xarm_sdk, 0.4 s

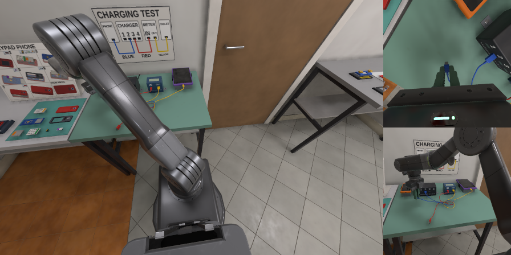R 527 402 909, 0 -1 -100, 77 -64 0, 11. Base. Camera -95 -7 1395, 59 -8 -80, -12 -99 0
arm.set_servo_cartesian([526.7, 402.1, 909.0, 179.7, 0.4, 50.3])
arm.set_gripper_position(83)
base.move(0.0, 0.0, 0.0)

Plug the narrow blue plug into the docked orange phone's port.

arm.set_servo_cartesian([560.6, 463.7, 906.4, 179.6, -0.1, 14.5])
arm.set_gripper_position(39)
